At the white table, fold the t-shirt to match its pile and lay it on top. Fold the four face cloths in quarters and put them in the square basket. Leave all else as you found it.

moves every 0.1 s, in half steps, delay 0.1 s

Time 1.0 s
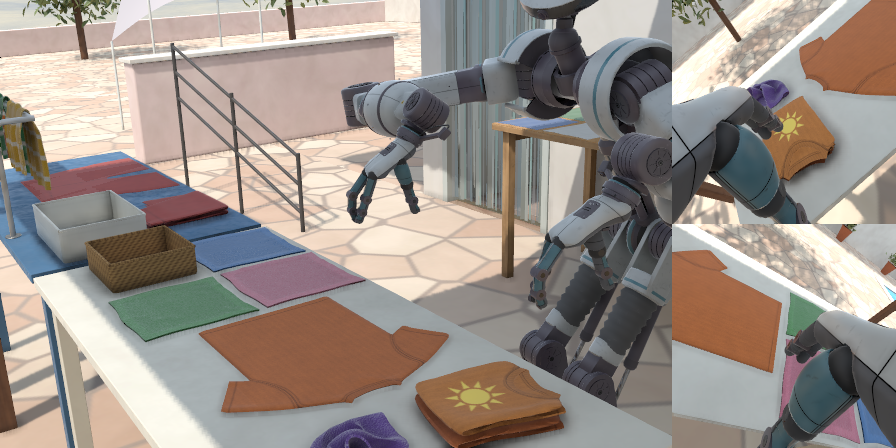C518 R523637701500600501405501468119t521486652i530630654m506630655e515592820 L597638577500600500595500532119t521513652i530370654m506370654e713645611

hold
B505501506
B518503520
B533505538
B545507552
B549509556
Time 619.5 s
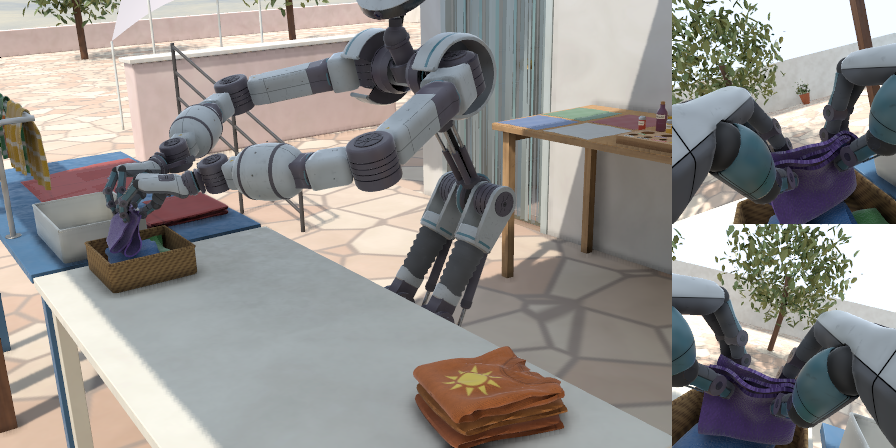C518 R350646769475575439430443457005t520539654i529564655m504564654e412595922 L361645752435575506570557542005t523458653i532433654m506433655e519609708

R529524518503500497500 L528524516503500497500
R527524517502500495500 L527526519502500495500
R524524516502500495500 L526522515502500495500e511504495
R524526516503500497500 L525524513e511504495
R522524512503500497500 L522526512503500497500
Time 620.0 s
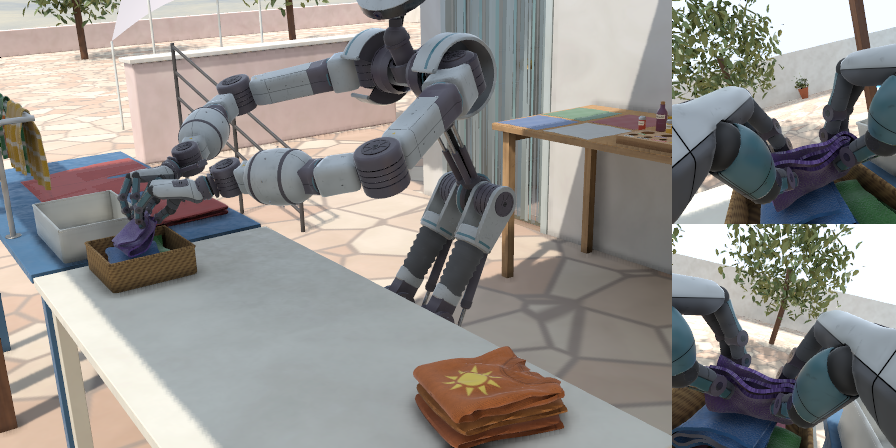C518 R358653774478577441428446456005t520538654i529564655m504564654e413597926 L369651756437577507572554544005t523459653i532433654m506433655e522612707

R520524511502500495500 L521526513502500495500
R517522510502500495500 L517522510502500495500
R515520509503498497500 L515518509502500495500
R512518508505498496500 L512518508502500495500
R509514507 L511514506503500497500
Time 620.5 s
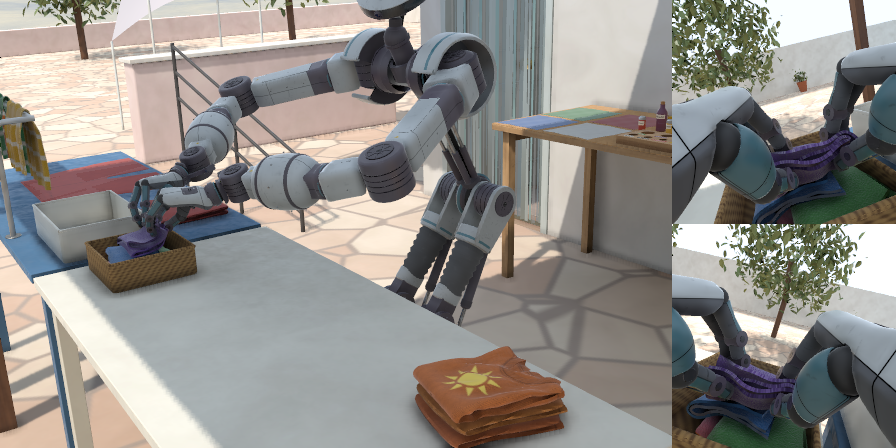C518 R363659777481579442426449455005t520538654i529563655m504563654e414598929 L374657759440580509574550545005t522459653i532433654m506433655e524614707

R509510505503500497500 L509512505503500497500
R506506504 L505506502
Lt504462484
R498502501
hold
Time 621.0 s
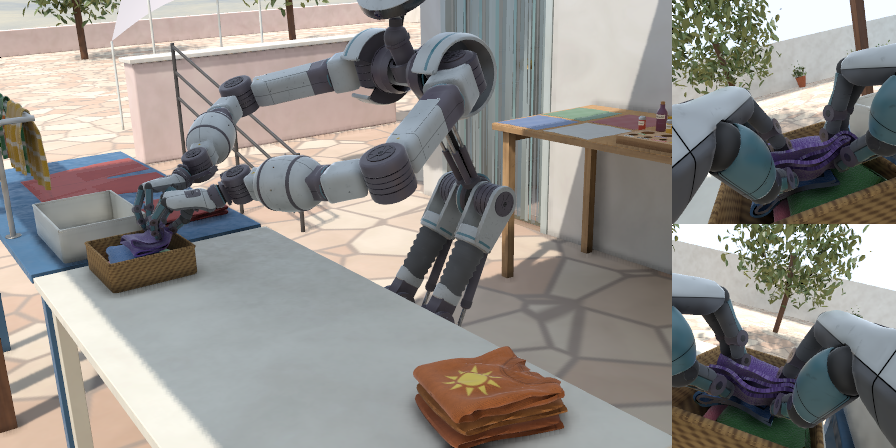C518 R365661778482581444425452454005t520538654i529563655m504563654e414598929 L375659760441580510575548546005t522459654i532433654m506434655e525615707

hold
R500498500t505541484i499475489m503489495 Lt503464485i497521490m500513494
R500498500501500497500t503525492i500491496m502501498 L500500500501500497500t501479492i498508495m500502497
R501498502502500495500t502502498i500513501m501514500e495482493 L500498500502500495500t500501498i498489499m500487499
R501496502504500494500t501491499i500519500m500521501e493474494 L500496500504500494500t499512500i498481501m501482500
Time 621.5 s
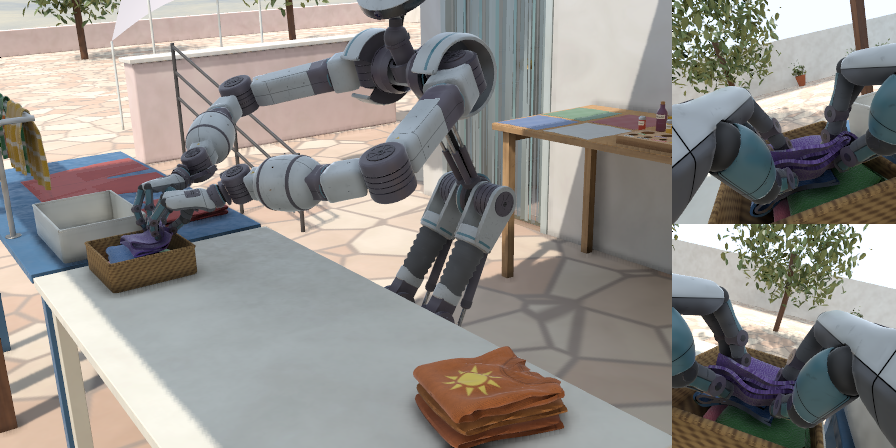C518 R365661778484581444425453454009t520538654i530566656m506569654e414596929 L375659760443581511575547546009t522458653i531429654m506429654e524614707

R503496501504500494500t501489499i500523499m500519500e493474494 L503496501504500494500t499515500i499481500m500482500e496478495
R503496501506500493500t501489499i500520497m500512500 L504498500503500492500t499513500i499487500
R503494503505500491500t500496500i500508499m500504500 L503492501505500491500t500504500i500497500m500496500
R506496504505500491500t500501500i500501500 L506496504505500491500
R508496503505500491500i500497501m500499500 L507494506505500491500m500501500
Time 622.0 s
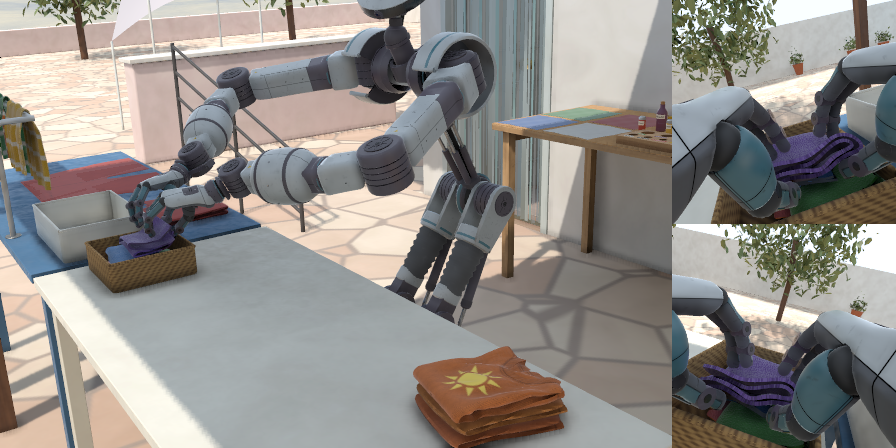C518 R366660779490585448421461452040t521528653i530589654m506588655e412590928 L377658761449585515579539548040t521472653i530412654m506412654e523609706

R509496505505500491500t500501500 L509494505505500491500t500499500i500501500m500501500
R509496505506500493500 L509496505505500491500
R509498505506500493500 L509498505504500494500
R508496503504500494500 L508496503504500494500
R508498503502500495500 L508498503
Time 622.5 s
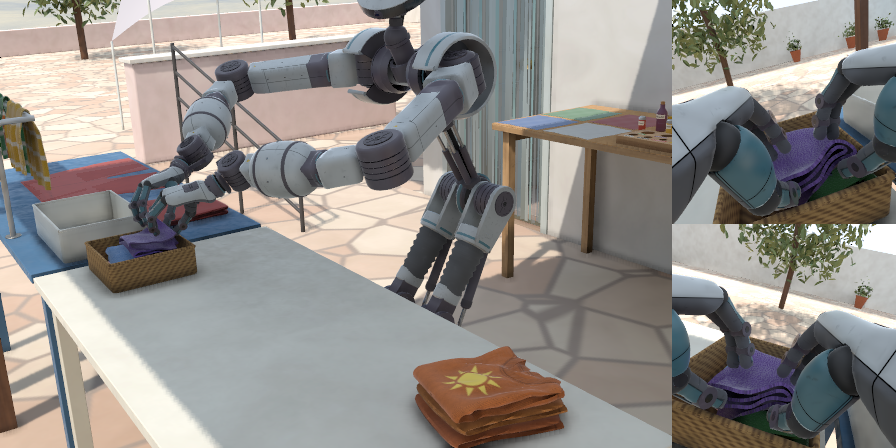C518 R369659780495587451419468451038t521529653i530587655m506587654e412584927 L379657762455587518581532550039t521472653i530412654m506413654e523606705

R505498502 L505498502501500497500
R503500503502500499500
L500500500
hold
hold
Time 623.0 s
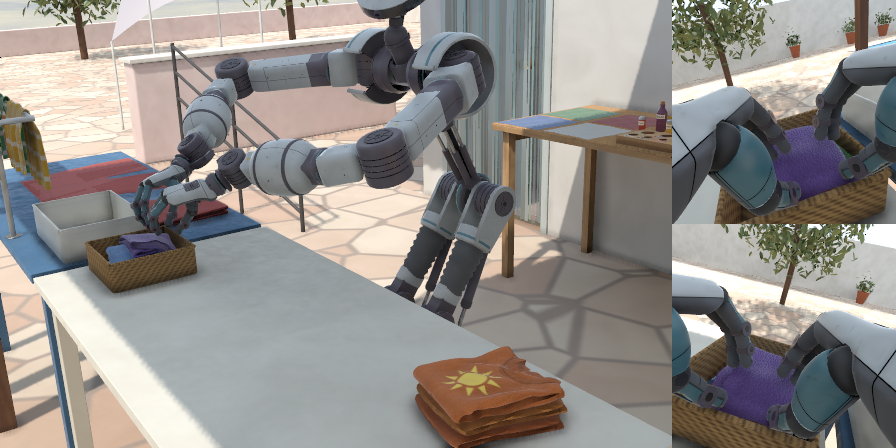C518 R369659781496588452419469451038t521529653i530587655m506587654e412583927 L380657763455588519581531550039t521472653i530412654m506413654e523605705

hold
hold
hold
hold
hold
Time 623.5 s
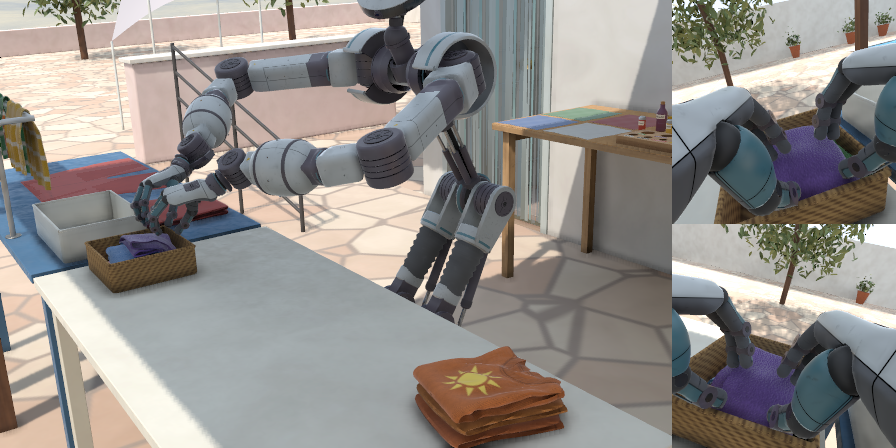C518 R369659781496588452419469451038t521529653i530587655m506587654e412583927 L380657763455588518581531550039t521472653i530412654m506413654e523605705

hold
hold
R500484500501500497500t500497500i500503500m500503500 L500484500501500497500t500503500i500497500m500496500
R498468501503500497500t500494500i500506500m500506500 L499468498502500495500t500507500i500493500m500493500e495468493
R495450504507500495500t500491500i500509500m500509500 L501450493503500492500t500510500i500490500m500490500e492450490
R495440509510500492500t500490500i500510500m500510500e497420493 L502440490504500488500t500511500i500489500m500490500e494444490
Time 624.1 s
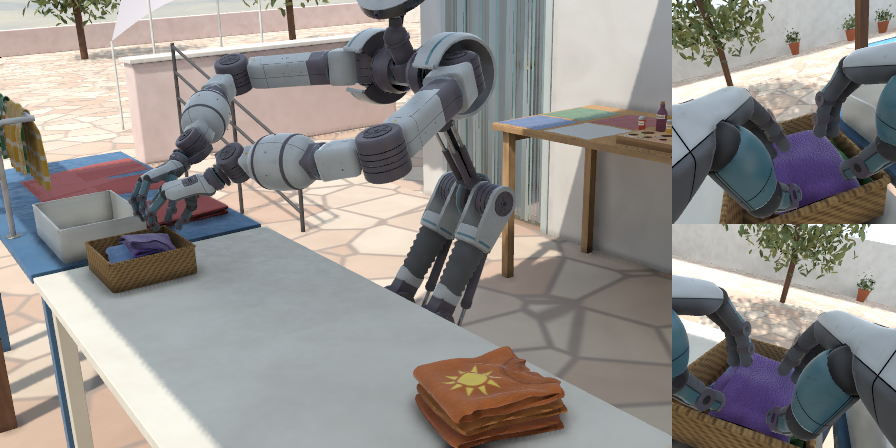C518 R369653781498589454418472450050t521523653i530594655m506593654e411576927 L380652762458589520582527550052t521478653i530406654m506405654e522600703

R491428510513502490500t500490500i500510500m500510500e501404491 L505430485503498486500t500509500i500491500m500491500e494434490
R491424515516502491500e505398485 L509426479499498483500
R489426520520502492500i500503500 L516428472498498479500
R484426524523502493500 L521430463494498476500
R481436527524502494500 L524440458492498475500
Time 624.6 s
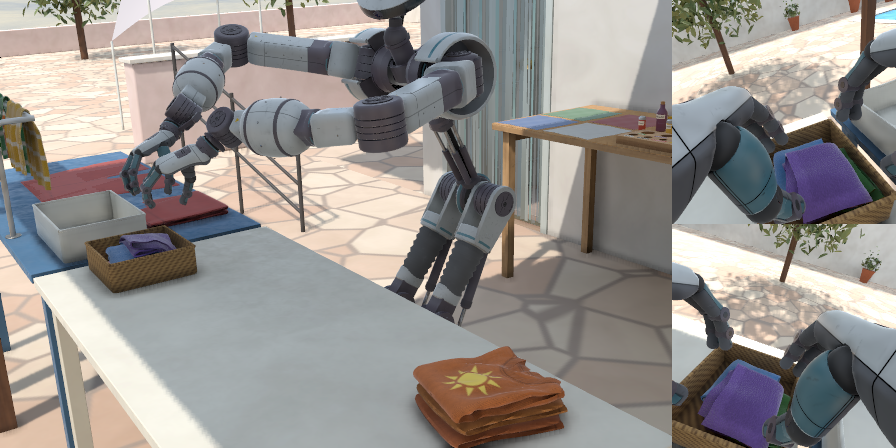C518 R366634787505595468415487449069t521513653i530603655m506603654e413551924 L384633756474595519585514551069t521487653i530397654m506397654e522581701

R481444527524502496500e509452490 L524448458493498477500
R486460523521502498500e504478494 L520462464494498481500
R490472517515500500500e502492499 L514474472495500487500
R493486509509500501500e501494497 L506486484497500493500
L502496495
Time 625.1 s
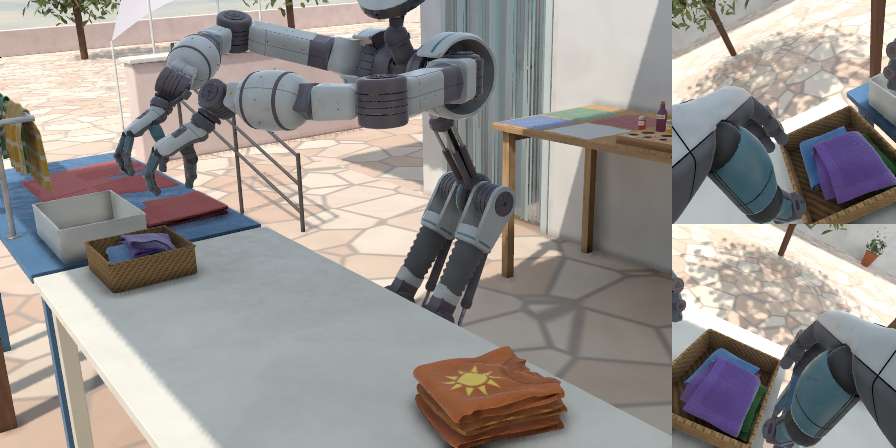C518 R363624793506598483415496448070t521513653i530603655m506603654e414544924 L390624747488598514586504552070t521487653i530397654m506397654e523571700

hold
L500500500
Rt500499500i500501500m500501500 L502498499t500501500
R508498503t500495500i500505500m500505500 L510498498498500501500t500504500i500496500m500496500
R516498506501500502500t500492500i500508500m500508500 L521498498t501508500i500493500m500493500
R525498513502500504500t500490500i500510500m500510500 L534498499496500500500t501510500i500490500m500490500
